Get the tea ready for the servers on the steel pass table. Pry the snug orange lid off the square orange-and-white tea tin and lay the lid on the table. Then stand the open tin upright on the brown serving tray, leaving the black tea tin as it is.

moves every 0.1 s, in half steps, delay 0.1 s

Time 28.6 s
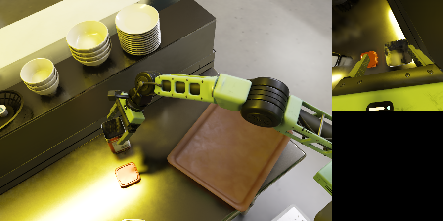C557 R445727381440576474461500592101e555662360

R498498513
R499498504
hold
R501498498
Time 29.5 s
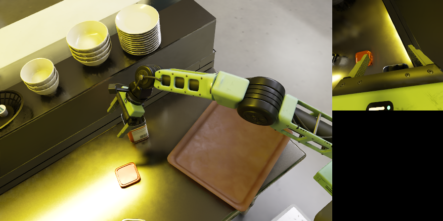C557 R445727387440576474461500592101e555665363

R552524530
R547540527500504500500
R534548518500502500493
R519544511e507506519
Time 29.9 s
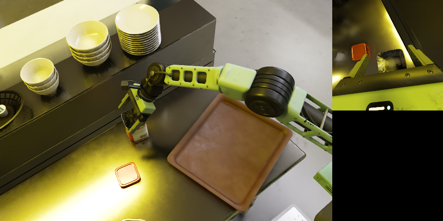C557 R454732393439575476463500593101e559659365

R509532504
R503522499
R502512497
hold
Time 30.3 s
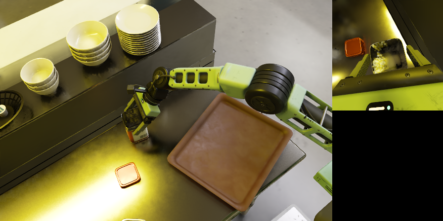C557 R457740394439575476464500593094e560660368

hold
hold
R501498498500500500470
hold
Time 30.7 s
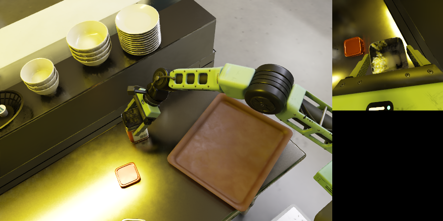C557 R457740394439575476464500593094e559661368

hold
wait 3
R501488498
R501476498
R501454498
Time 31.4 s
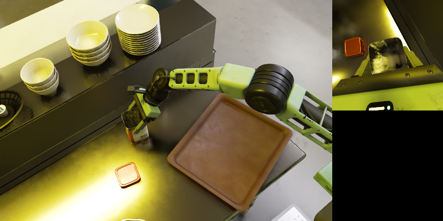C557 R457740394439576476464501593075e559661368

R501444498
R501444498
R500454500
R501472498
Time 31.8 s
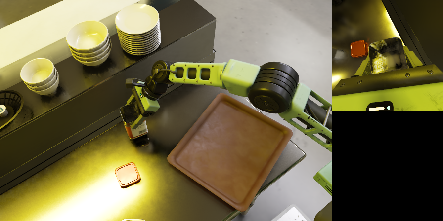C557 R457730394439576476464500593075e561657366

hold
hold
hold
R521496495
R544496489
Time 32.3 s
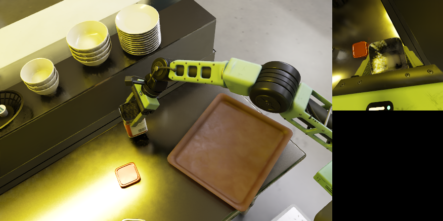C557 R457728394439576476464500593075e561655366

R571494485
R587496482500502500500
R603496480
R613496475
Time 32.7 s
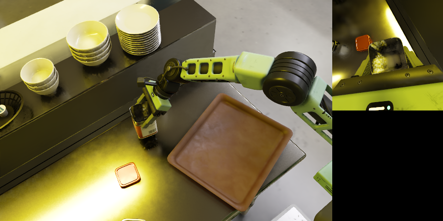C557 R469728392438575476464500593075e569645365

R617494477
R616494475501500498500
R613496475
R613496475500502500500
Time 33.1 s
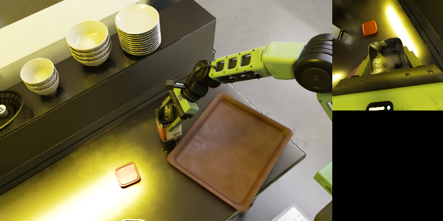C557 R491727388438575477465500594075e584631363

R615496476
R616496475
R615496476
R609502477498502499500
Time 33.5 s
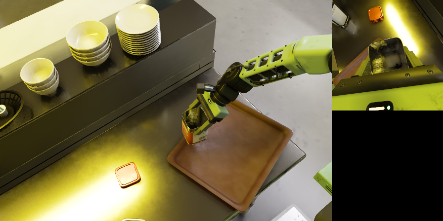C557 R514727383438575478466499594075e598621360

R596518480
R577534482
R548544489
R526546494
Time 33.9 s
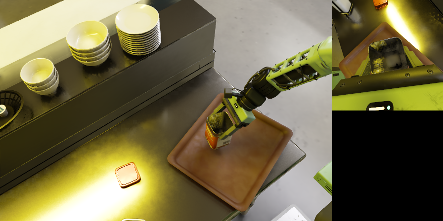C557 R534730379438575478467500594075e607617358

R509540497
R504528498
R501514498
R501508498
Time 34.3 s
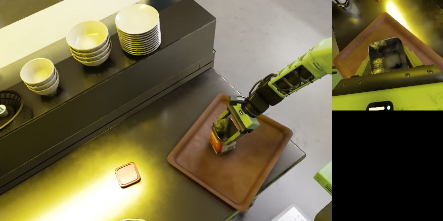C557 R537738379438575478467500594075e604620363

hold
hold
R501498498
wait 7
R501498498500500500524
hold
hold
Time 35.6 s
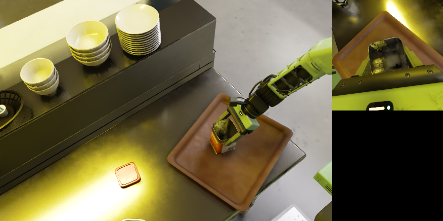C557 R537739379438575478467500594075e603620364

hold
hold
R503492499
R507480500
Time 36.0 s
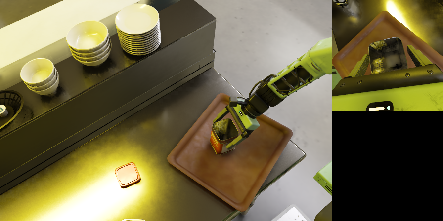C557 R537739379438575478467500594099e604620364

R515462503
R523446506
R528432509
R530424509
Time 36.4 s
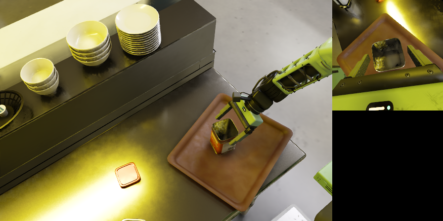C557 R540733380438575478467500594099e609617359

R529430507
R524440507
R518456505
R511470502
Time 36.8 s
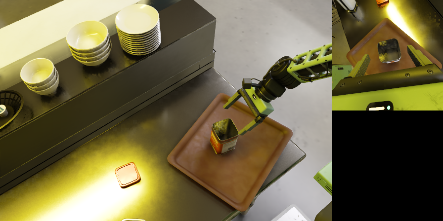C557 R546719382438575478467500594099e619612350

R506482499
hold
hold
hold
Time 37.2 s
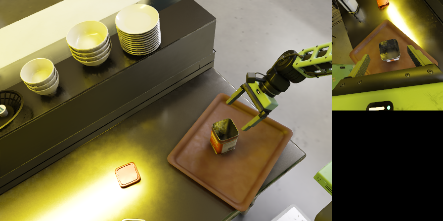C557 R547715382438575478467500594099e622611348

hold
hold
hold
hold
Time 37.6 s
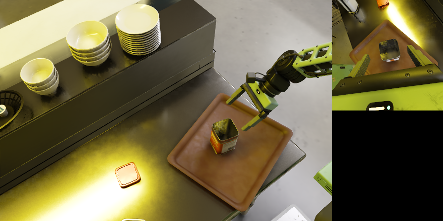C557 R547715382438575478467500594099e622611348

hold
hold
hold
hold
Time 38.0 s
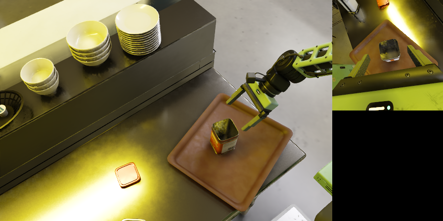C557 R547715382438575478467500594099e622611348

done
